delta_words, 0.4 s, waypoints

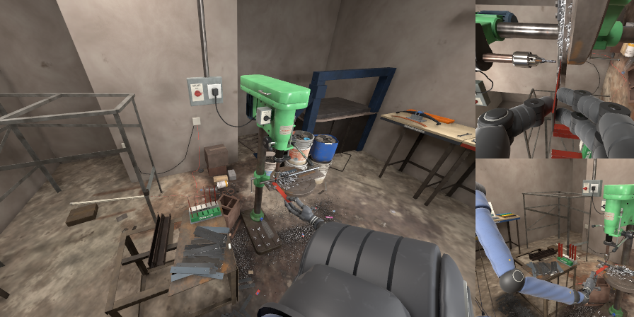R 339 887 878, -61 -9 78, -6 100 7, 1, tips 0 -12 176, 15 11 178, -15 11 178. Base. Head -45 32. Camera 1084, 0 53 85, 100 0 0

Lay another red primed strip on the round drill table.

R left 1 away 1 tipaway 0 open 13t500494500i500506500m500507500 B500500500 E501500
